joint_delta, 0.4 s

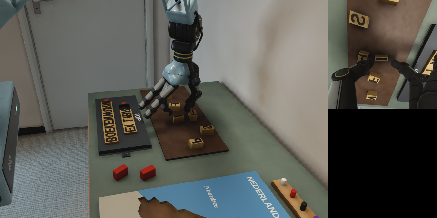R joints -3 44 26 106 -27 38 -136, 646 252 55, -4 0 -100, -100 -2 4, 43, tips 0 -34 175, 30 124 157, 0 33 178, -30 124 157. Torso joints 495. Camera 285 -516 536, 32 81 -50, 93 -37 1

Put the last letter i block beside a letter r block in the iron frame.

R495512495499492490502501t500500500i500500500m500500500r500500500
